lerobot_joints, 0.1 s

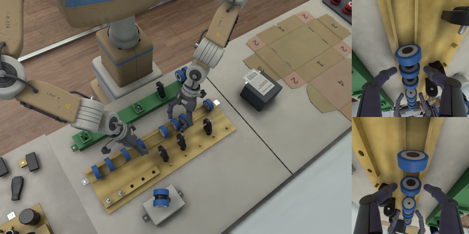R joints 64 36 -98 81 -41 -6 -55, 422 -188 37, 15 38 -91, -99 -1 -17, 58, tips 0 -37 146, 0 38 147. L joints 69 -2 -110 60 -39 -8 -32, 424 -26 38, 16 -37 -92, 99 0 17, 58, tips 0 37 146, 0 -38 147. Torso joints 598. Base. Camera 745 -360 942, -33 34 -88, 58 81 9
{"right_j1.pos": 63.9, "right_j2.pos": 35.6, "right_j3.pos": -98.1, "right_j4.pos": 80.9, "right_j5.pos": -41.1, "right_j6.pos": -6.1, "right_j7.pos": -54.6, "right_grip.pos": 46, "right_thumb_x.pos": 0.0, "right_thumb_y.pos": -37.0, "right_thumb_z.pos": 146.2, "right_index_x.pos": 0.0, "right_index_y.pos": 37.8, "right_index_z.pos": 146.8, "left_j1.pos": 68.8, "left_j2.pos": -1.8, "left_j3.pos": -109.7, "left_j4.pos": 60.0, "left_j5.pos": -39.1, "left_j6.pos": -7.5, "left_j7.pos": -32.3, "left_grip.pos": 46, "left_thumb_x.pos": 0.0, "left_thumb_y.pos": 37.3, "left_thumb_z.pos": 146.2, "left_index_x.pos": 0.0, "left_index_y.pos": -37.6, "left_index_z.pos": 146.6, "t1.pos": 598.2, "forward.pos": 0.0, "left.pos": 0.0, "turn_left.pos": 0.0}

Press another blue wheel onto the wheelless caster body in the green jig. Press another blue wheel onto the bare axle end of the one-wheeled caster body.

{"right_j1.pos": 63.2, "right_j2.pos": 35.2, "right_j3.pos": -98.3, "right_j4.pos": 79.8, "right_j5.pos": -40.1, "right_j6.pos": -6.1, "right_j7.pos": -55.4, "right_grip.pos": 39, "right_thumb_x.pos": 0.0, "right_thumb_y.pos": -32.0, "right_thumb_z.pos": 146.1, "right_index_x.pos": 0.0, "right_index_y.pos": 32.8, "right_index_z.pos": 146.8, "left_j1.pos": 67.9, "left_j2.pos": -2.2, "left_j3.pos": -110.1, "left_j4.pos": 58.6, "left_j5.pos": -38.1, "left_j6.pos": -7.3, "left_j7.pos": -33.1, "left_grip.pos": 40, "left_thumb_x.pos": 0.0, "left_thumb_y.pos": 32.3, "left_thumb_z.pos": 146.2, "left_index_x.pos": 0.0, "left_index_y.pos": -32.6, "left_index_z.pos": 146.6, "t1.pos": 598.3, "forward.pos": 0.0, "left.pos": -0.1, "turn_left.pos": 0.0}
